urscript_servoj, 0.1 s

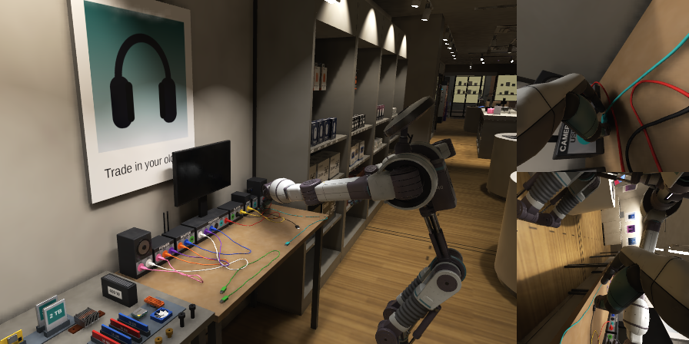R joints 98 104 -101 129 149 -47 -151, 417 -341 138, 61 44 -66, -50 86 12, 16, tips 21 33 153, 23 84 155, 9 54 92. L joints 94 -9 -83 27 89 -26 -61, 994 -247 22, 55 2 -83, -20 97 -11, 14, tips 21 -34 153, 23 -83 155, 9 -54 93. Torso joints 487. Base. Camera -138 1760 835, 49 -84 -24, -86 -50 1
servoj([1.7051, 1.8198, -1.7630, 2.2445, 2.5952, -0.8202, -2.6375]) # right
rq_move(221) # right
set_thumb([0.021, 0.033, 0.153]) # right
set_index([0.023, 0.084, 0.155]) # right
set_middle([0.009, 0.054, 0.092]) # right
servoj([1.6413, -0.1623, -1.4553, 0.4741, 1.5472, -0.4605, -1.0695]) # left
rq_move(224) # left
set_thumb([0.021, -0.034, 0.153]) # left
set_index([0.023, -0.083, 0.155]) # left
set_middle([0.009, -0.054, 0.093]) # left
set_torso([0.487])
set_base([0.000, 0.000, 0.0000])

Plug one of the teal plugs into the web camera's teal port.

servoj([1.7054, 1.8191, -1.7629, 2.2436, 2.5957, -0.8206, -2.6375]) # right
rq_move(220) # right
set_thumb([0.021, 0.032, 0.153]) # right
set_middle([0.009, 0.054, 0.093]) # right
servoj([1.6385, -0.1715, -1.4450, 0.4540, 1.5576, -0.4616, -1.0936]) # left
rq_move(225) # left
set_thumb([0.022, -0.035, 0.154]) # left
set_index([0.023, -0.082, 0.156]) # left
set_middle([0.008, -0.054, 0.093]) # left
set_base([0.000, 0.000, 0.0003])
